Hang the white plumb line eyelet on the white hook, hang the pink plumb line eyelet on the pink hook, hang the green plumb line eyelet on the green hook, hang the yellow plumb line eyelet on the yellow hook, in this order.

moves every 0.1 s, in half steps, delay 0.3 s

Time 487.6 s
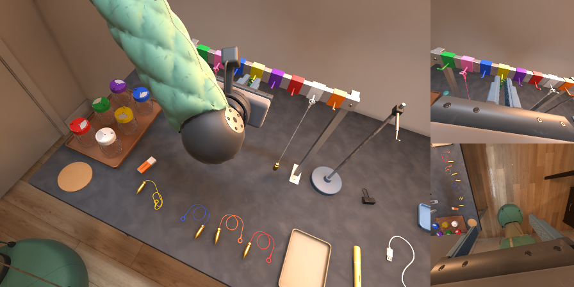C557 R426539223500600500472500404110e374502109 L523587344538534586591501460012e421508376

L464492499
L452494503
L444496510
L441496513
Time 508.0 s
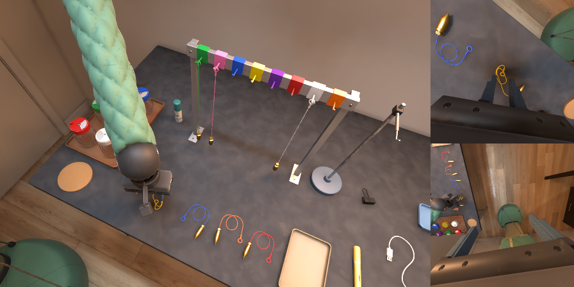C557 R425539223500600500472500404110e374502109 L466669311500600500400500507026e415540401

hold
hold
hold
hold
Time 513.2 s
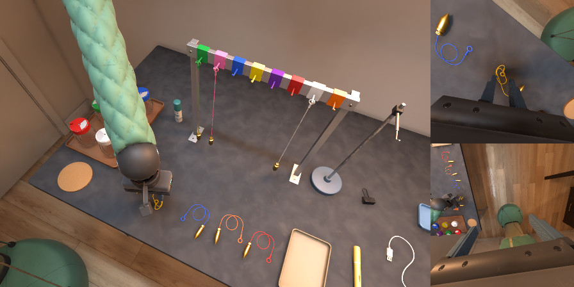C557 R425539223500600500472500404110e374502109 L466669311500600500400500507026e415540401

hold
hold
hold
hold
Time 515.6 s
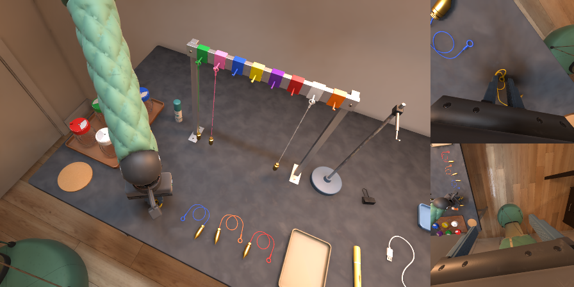C557 R425539223500600500472500404110e374502109 L466675311499600500401499486020e419541398

hold
hold
hold
L498500499500500500480
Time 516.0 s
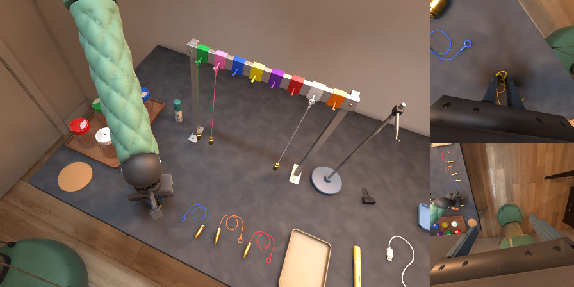C557 R425538223500600500472500404110e375502109 L466677311500600500401500486020e420541397

hold
hold
L496502500
hold
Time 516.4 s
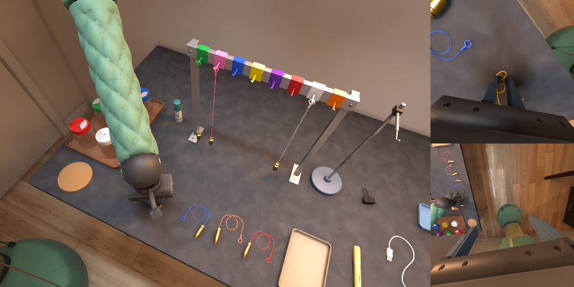C557 R425538223500600500472500404110e375502109 L466677310500600500401500487007e420541397

hold
hold
hold
hold
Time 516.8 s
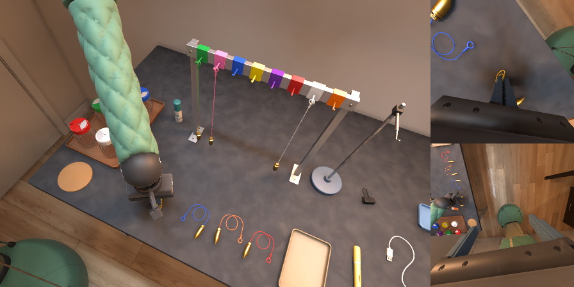C557 R426539223500600500472500404110e375502109 L466676310500600500401500487003e420541397

hold
hold
hold
hold
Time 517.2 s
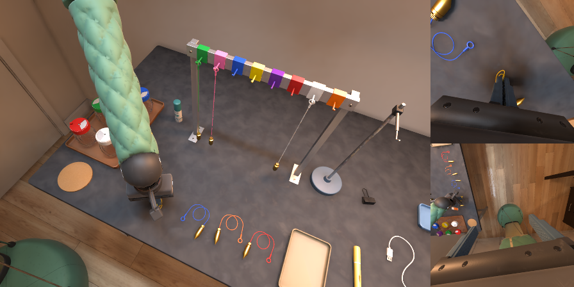C557 R425539223500600500472500404110e375502109 L466676310500600500401500487003e420541397

hold
hold
hold
hold
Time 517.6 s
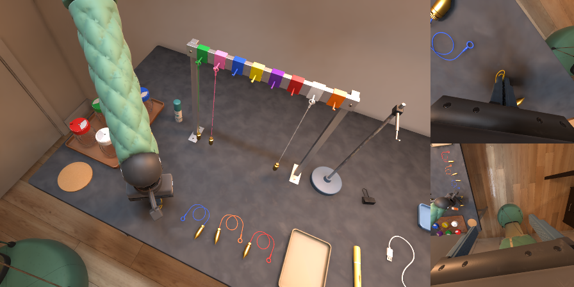C557 R425539223500600500472500404110e375502109 L466676310500600500401500487003e420541397

hold
hold
hold
hold
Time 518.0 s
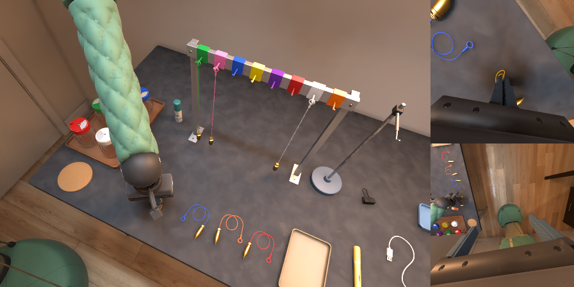C557 R425539223500600500472500404110e375502109 L466676310500600500401500487003e420541397

hold
hold
hold
hold
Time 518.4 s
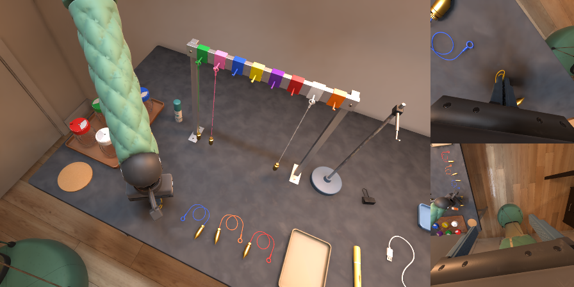C557 R425538223500600500472500404110e375502109 L466676310500600500401500487003e420541397

hold
hold
hold
hold
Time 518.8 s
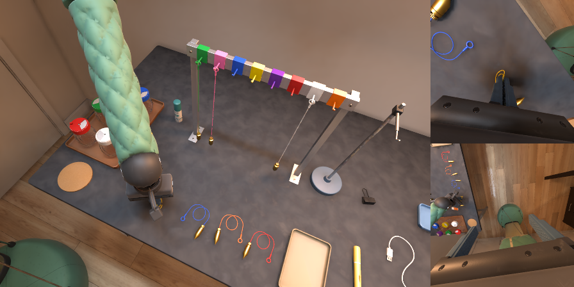C557 R425538223500600500472500404110e375502109 L466676310500600500401500487002e420541397

hold
hold
hold
hold
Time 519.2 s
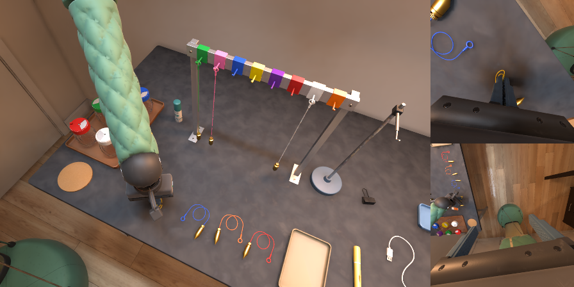C557 R425538223500600500472500404110e375502109 L466676310500600500401500487002e420541397

hold
hold
hold
hold
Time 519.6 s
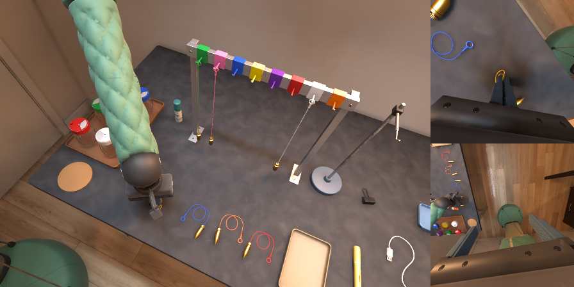C557 R425538223500600500472500404110e375502109 L466676310500600500401500487002e420541397

hold
hold
hold
hold
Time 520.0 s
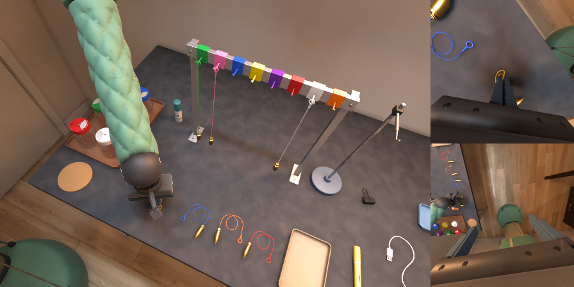C557 R425538223500600500472500404110e375502109 L466676310500600500401500487002e420541397

hold
hold
hold
hold
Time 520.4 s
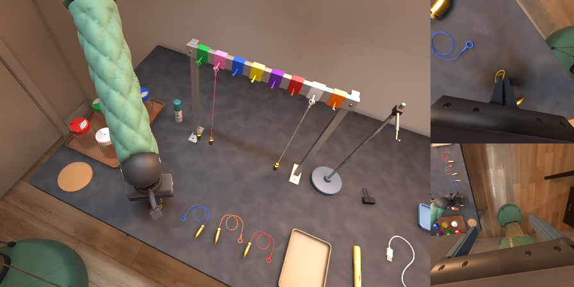C557 R425538223500600500472500404110e375502109 L466676310500600500401500487002e420541397

hold
hold
hold
hold
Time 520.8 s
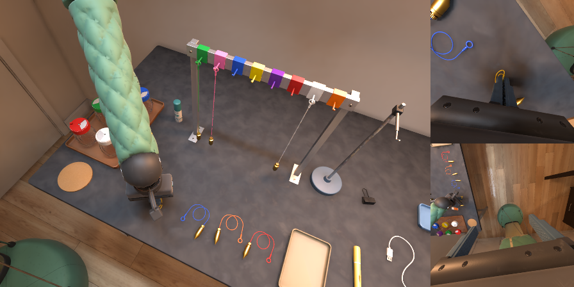C557 R425538223500600500472500404110e375502109 L466676310500600500401500487002e420541397

hold
hold
hold
hold
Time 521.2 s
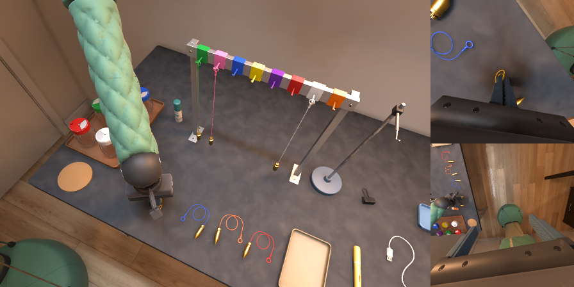C557 R425538223500600500472500404110e375502109 L466676310500600500401500487002e420541397

hold
hold
hold
hold
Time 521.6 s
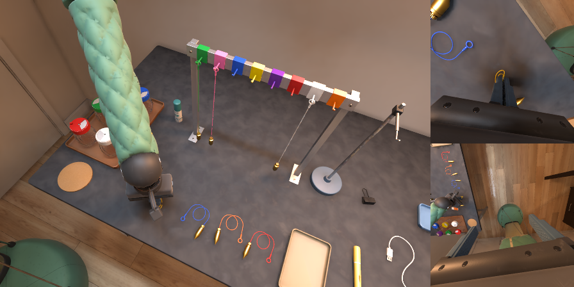C557 R425538223500600500472500404110e375502109 L466676310500600500401500487002e420541397

hold
hold
hold
hold
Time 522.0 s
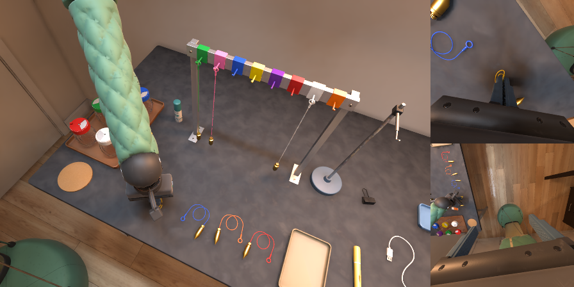C557 R425538223500600500472500404110e375502109 L466676310500600500401500487002e420541397

hold
hold
hold
hold
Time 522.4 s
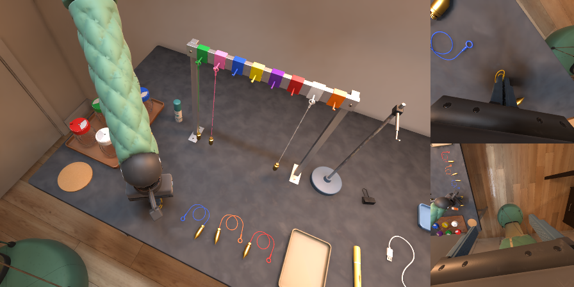C557 R425538223500600500472500404110e375502109 L466676310500600500401500487002e420541397

hold
hold
hold
hold
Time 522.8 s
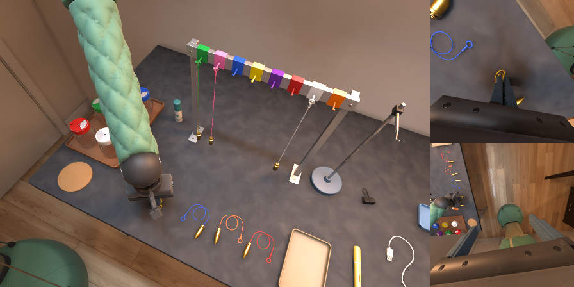C557 R425538223500600500472500404110e375502109 L466676310500600500401500487002e420541397

hold
hold
hold
hold
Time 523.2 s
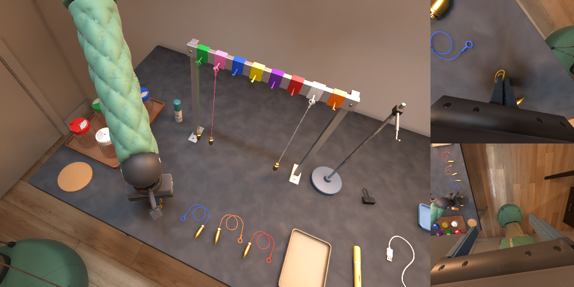C557 R425538223500600500472500404110e375502109 L466676310500600500401500487002e420541397

hold
hold
hold
hold
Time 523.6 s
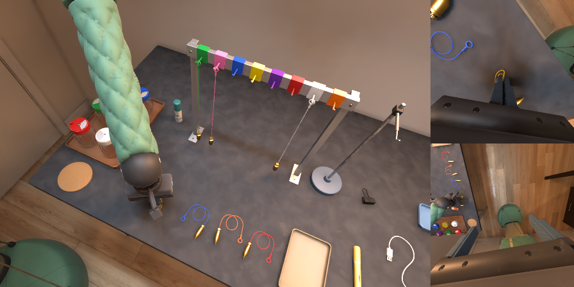C557 R425538223500600500472500404110e375502109 L466676310500600500401500486002e420541397

hold
hold
hold
hold
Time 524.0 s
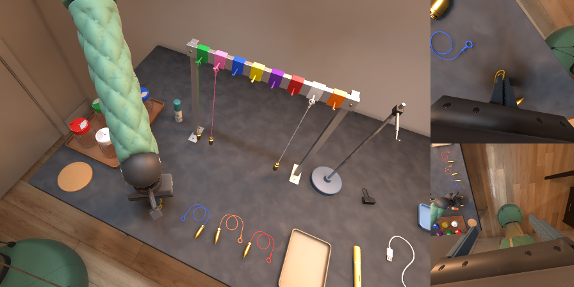C557 R425538223500600500472500404110e375502109 L466676310500600500401500486002e420541397

hold
hold
hold
hold
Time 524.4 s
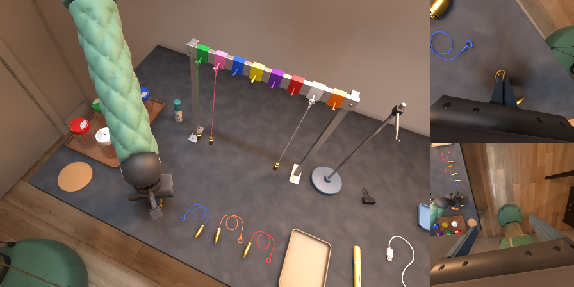C557 R425538223500600500472500404110e375502109 L466676310500600500401500486002e420541397

hold
hold
hold
hold
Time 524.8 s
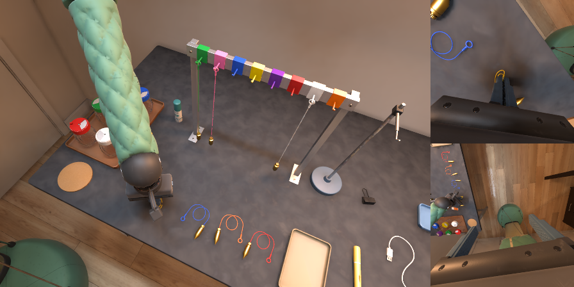C557 R425538223500600500472500404110e375502109 L466676310500600500401500486002e420541397

hold
hold
hold
hold
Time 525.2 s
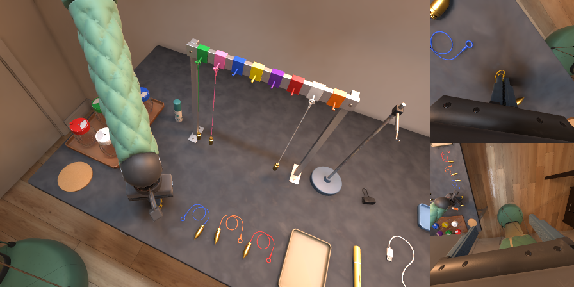C557 R425538223500600500472500404110e375502109 L466676310500600500401500486002e420541397

hold
hold
hold
hold
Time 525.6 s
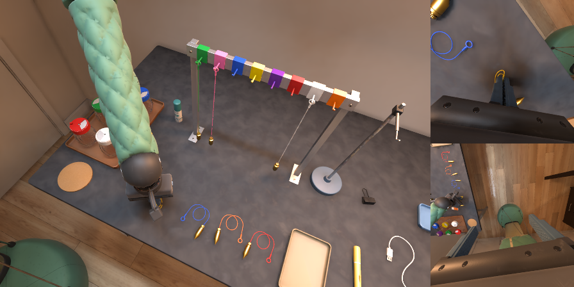C557 R425538223500600500472500404110e375502109 L466676310500600500401500486002e420541397

hold
hold
hold
hold
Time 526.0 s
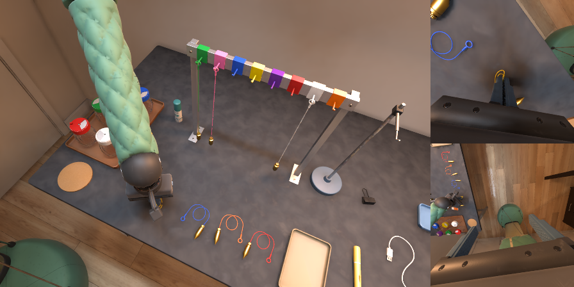C557 R425538223500600500472500404110e375502109 L466676310500600500401500486002e420541397

hold
hold
hold
hold
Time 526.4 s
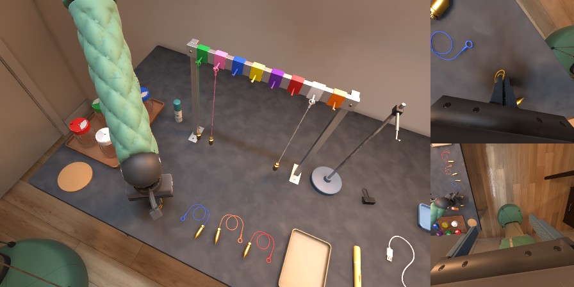C557 R425538223500600500472500404110e375502109 L466676310500600500401500486002e420541397

hold
hold
hold
hold
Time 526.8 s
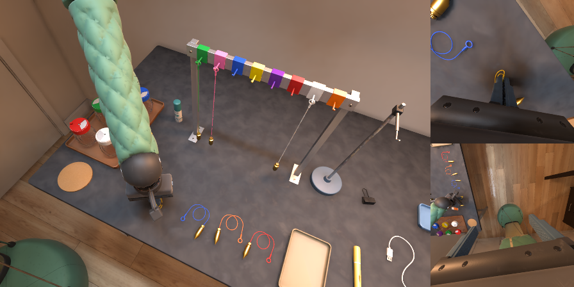C557 R425538223500600500472500404110e375502109 L466676310500600500401500486002e420541397

hold
hold
hold
hold
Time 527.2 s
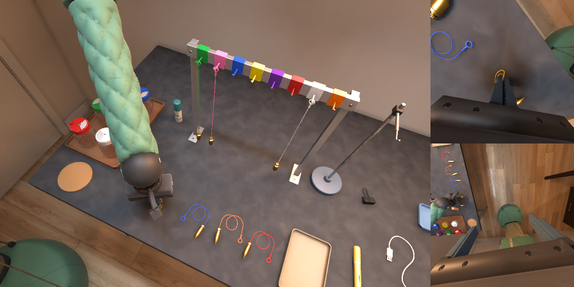C557 R425538223500600500472500404110e375502109 L466676310500600500401500486002e420541397

hold
hold
hold
hold
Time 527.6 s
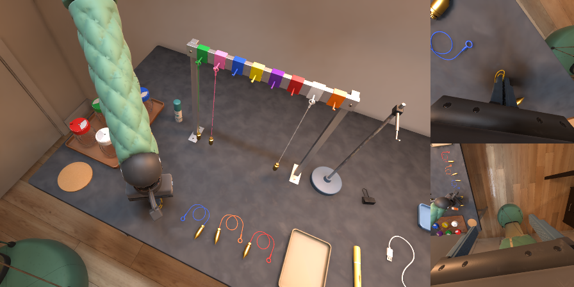C557 R425538223500600500472500404110e375502109 L466677310500600500401500486002e420541397

hold
hold
hold
hold
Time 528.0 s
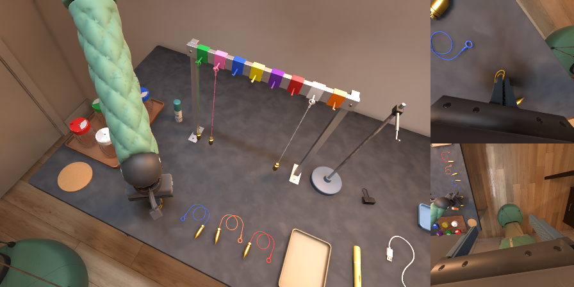C557 R425538223500600500472500404110e375502109 L466677310500600500401500486002e420541397

hold
hold
hold
hold
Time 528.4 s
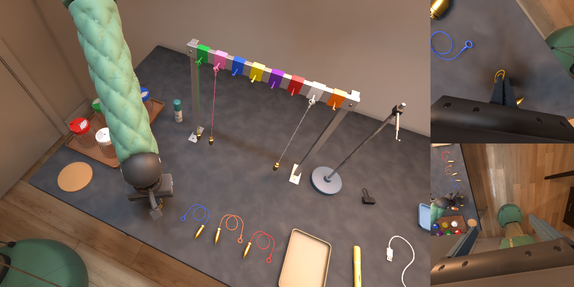C557 R425538223500600500472500404110e375502109 L466677310500600500401500486002e420541397

hold
hold
hold
hold
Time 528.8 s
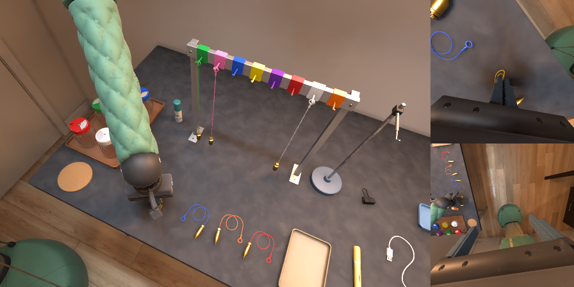C557 R425538223500600500472500404110e375502109 L466677310500600500401500486002e420541397

hold
hold
hold
hold
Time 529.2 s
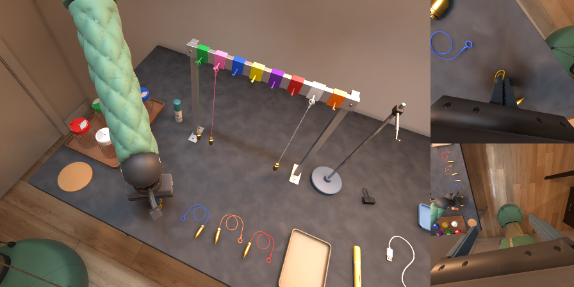C557 R425538223500600500472500404110e375502109 L466677310500600500401500486002e420541397

hold
hold
hold
hold
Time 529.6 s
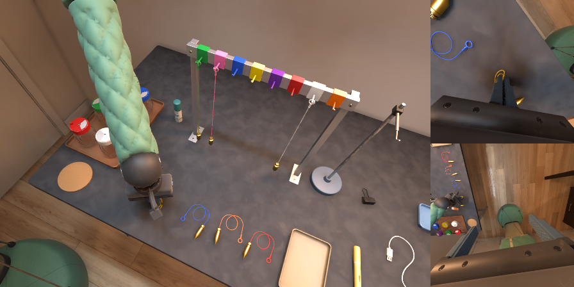C557 R425538223500600500472500404110e375502109 L466677310500600500401500486002e420541397

hold
hold
hold
hold
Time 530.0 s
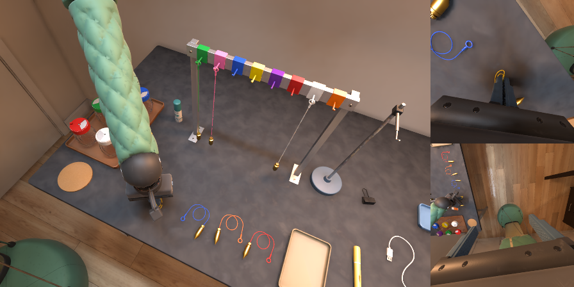C557 R425538223500600500472500404110e375502109 L466677310500600500401500486002e420541397

hold
hold
hold
hold
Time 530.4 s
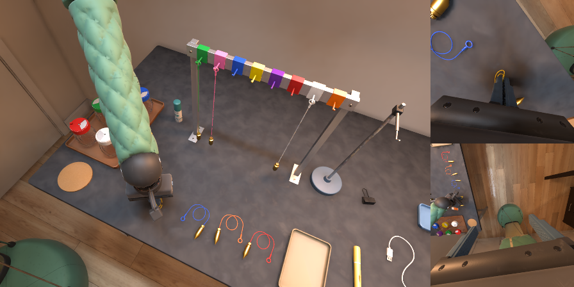C557 R425538223500600500472500404110e375502109 L466677310500600500401500486002e420541397

hold
hold
hold
hold
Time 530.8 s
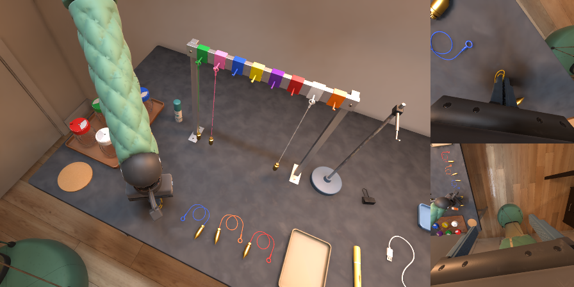C557 R425538223500600500472500404110e375502109 L466677310500600500401500486002e420541397

hold
hold
L494500500500498500500
L490496498500496500500
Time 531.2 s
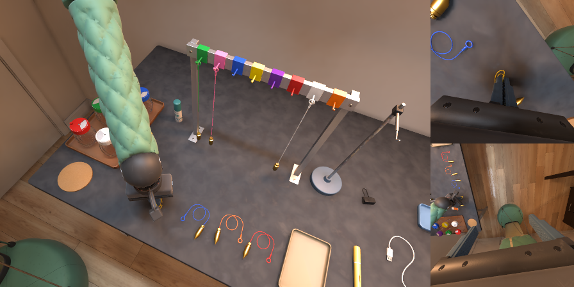C557 R425538223500600500472500404110e375502109 L466677310500600500401500486002e420541397

L486492497500490500500
L484490496500484500500
L484490496500476500500
L483492493500470500500
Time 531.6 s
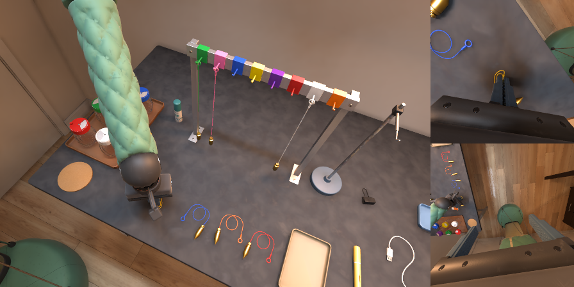C557 R426539223500600500472500404110e375502109 L465676310500600500401500483002e419541398

L481494493500466500500
L481496493500466500500
L481496495500468500500
L481498495500468500500
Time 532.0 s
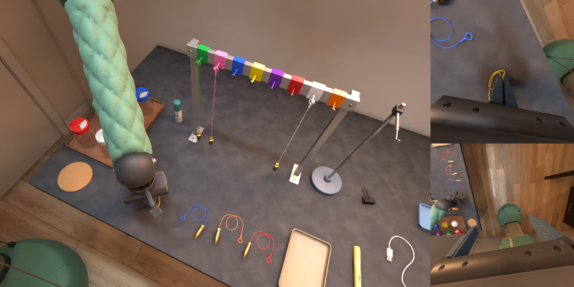C557 R425538223500600500472500404110e374502109 L462675309500600500407500463002e418541398

L483498493500472500500
L485500494502476501500
L489502496502482501500
L491504496500486500500
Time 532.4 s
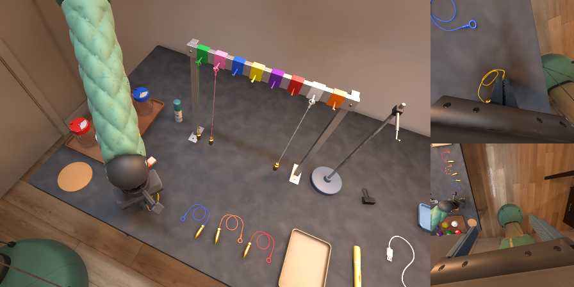C557 R425538223500600500472500404110e375502109 L458675308500600499418499443002e418541399

L491504496
L490504498e517492479
L492504499500498500500e520480471
L494504498500498500530e520480471
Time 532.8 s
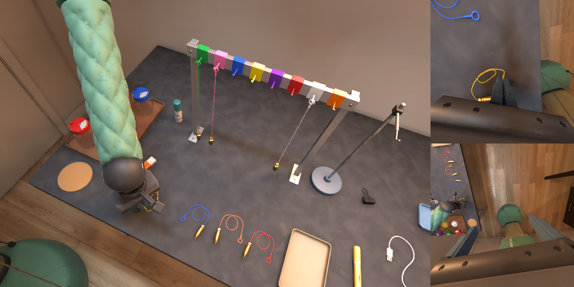C557 R426538223500600500472500404110e375502109 L457676307500600500424500435002e419541398

Le517492479
L496502500
L497498501
L497496501
